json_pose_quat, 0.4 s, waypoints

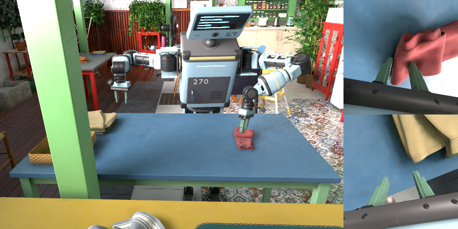R 160 -545 129, 1 -1 -100, -30 -95 0, 52. L 391 154 20, 15 -14 -98, 72 -66 20, 36. Base. Camera 1696 -282 663, -92 3 -38, 3 100 -2
{"right": {"position": [0.160, -0.545, 0.129], "rotation": [0.003, 0.988, -0.154, 0.006], "gripper": 0.052}, "left": {"position": [0.391, 0.154, 0.020], "rotation": [0.093, 0.910, 0.401, 0.041], "gripper": 0.036}, "base": [0.000, 0.000, 0.000]}

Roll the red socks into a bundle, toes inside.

{"left": {"position": [0.393, 0.152, 0.017], "rotation": [0.127, 0.906, 0.399, 0.056], "gripper": 0.033}}
